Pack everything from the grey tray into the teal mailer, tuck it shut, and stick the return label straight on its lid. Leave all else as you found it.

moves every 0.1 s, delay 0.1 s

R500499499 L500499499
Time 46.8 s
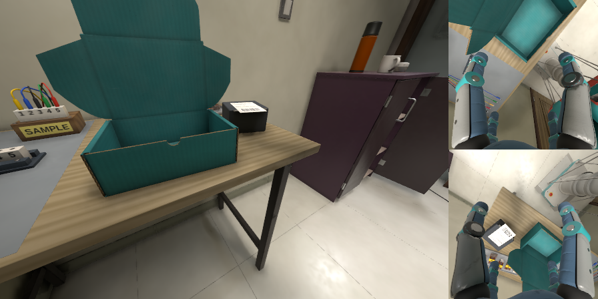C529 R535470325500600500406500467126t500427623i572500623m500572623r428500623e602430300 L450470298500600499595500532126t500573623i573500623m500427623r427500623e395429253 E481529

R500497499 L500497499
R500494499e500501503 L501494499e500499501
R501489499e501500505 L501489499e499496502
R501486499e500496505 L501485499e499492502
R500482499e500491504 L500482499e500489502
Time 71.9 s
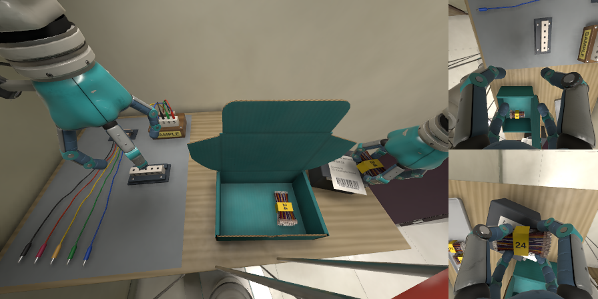C553 R588579289502599515440513421053t500470623i537500623m500536623r468500622e640480270 L460548289500600500430500571073t500543623i543500624m500457624r456500623e392489263 E483553

R458503470500503500500i479502494m501479494r518502494
R450500481500503500500i479502494m501479494r518502494
R446497489499502500500i479502494m502479494r518502494
R445495494499502500500i479502494m502479494r518502494
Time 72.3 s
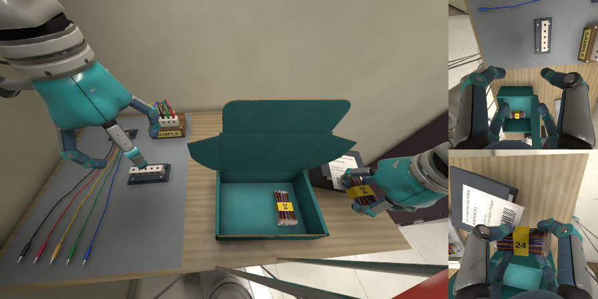C553 R572580278503599515437513424053t500470623i537500623m500536623r468500622e635494271 L460547289500600500430500571073t500543623i543500624m500457624r456500623e392488263 E483553

R445495498500503500500i479502494m502479494r518502494
R445495500500503500500i479502494m502479494r518502494
R444494500500503500500i479502494m502479494r518502494
R445496500500503500500i479502494m502479494r518502494
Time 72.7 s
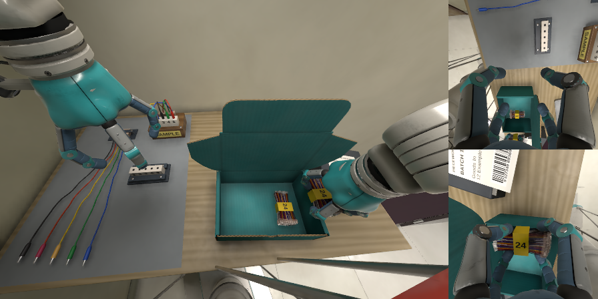C553 R545578277503599514433513426053t500470623i537500623m500536623r468500622e612519279 L460547289500600500430500571073t500543623i543500624m500457624r456500623e392488263 E483553

R450507500501503500500i479502494m502479494r518502494
R458521500500503500500i479502494m502479494r518502494
R474537499500502500500i479502494m502479494r518502494
R490547499i479503494m502479494r518503494
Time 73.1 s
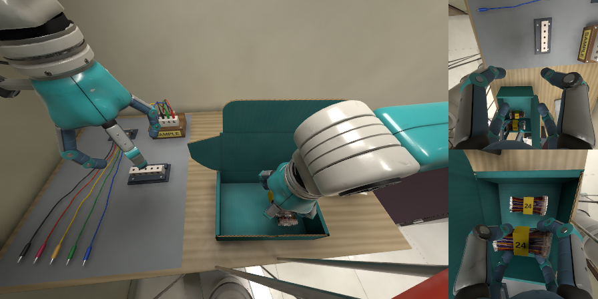C553 R526582277504599514430513429053t500470623i537500623m500536623r468500622e596527280 L460547289500600500430500571073t500543623i543500624m500457624r456500623e392488263 E483553

R499545499i479503494m502479494r518503494
R501536499500500501500t500510497i484502496m502484496r514502496
R500520500t500503499i494501499m501494499r505501499
R500507499t500499500i501500500m500501500r499500500
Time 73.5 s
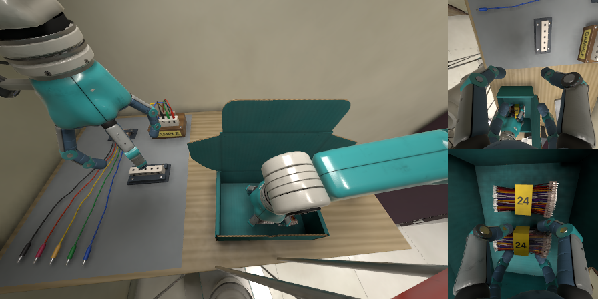C553 R523602277504599514430513430054t500469623i537500623m500537623r468500623e591532276 L460547289500600500430500571073t500543623i543500624m500457624r456500623e392488263 E483553

R501502499t500498500i502500500m500502500r498500500
Rt500497500i503500500m500503500r497500500
Rt500496500i504500500m500504500r496500500
R501499499t500492500i505500500m500505500r494500500
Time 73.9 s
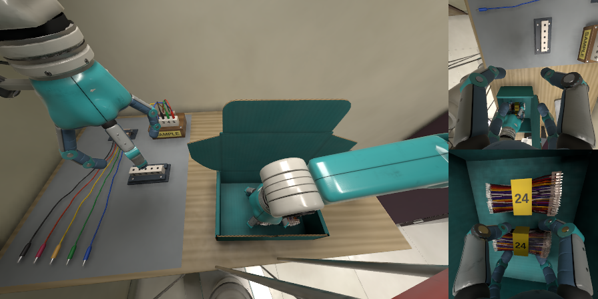C553 R523603277504599514430513430059t500467623i539500623m500539623r465500623e591532276 L460547289500600500430500571073t500543623i543500624m500457624r456500623e392489263 E483553

Rt500494500i505500500
Ri503500500m500501500
Ri501500500m500497500
Ri499500500
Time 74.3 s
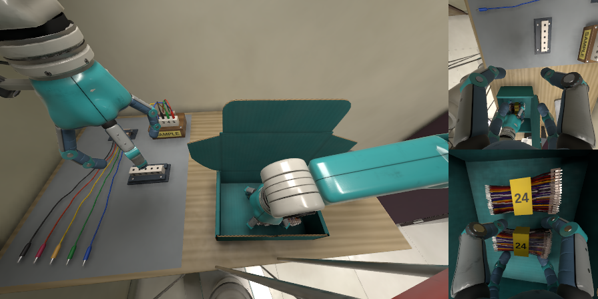C553 R523603277504599514430513430070t500460623i544500623m500543623r460500623e592532276 L460547289500600500430500571073t500543623i543500624m500457624r456500623e392489263 E483553

R500495500i497500500
R500480500i496500500
R501463500
R507454499
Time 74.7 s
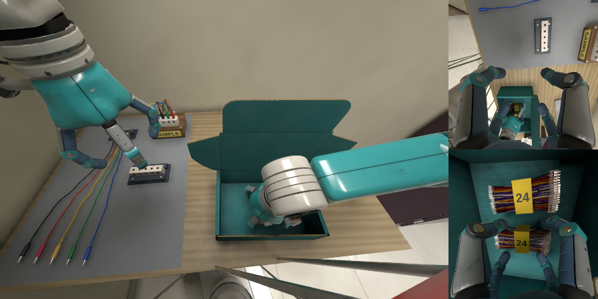C553 R523599277504599514430513430067t500460623i542500623m500541623r460500623e592531276 L460547289500600500430500571073t500543623i543500624m500457624r456500623e392489263 E483553

R516454499500499500500t500497500i503500500m500503500r496500500
R532467499500498500500
R546481500500498501500t500497500m500503500
R554492499500498501500
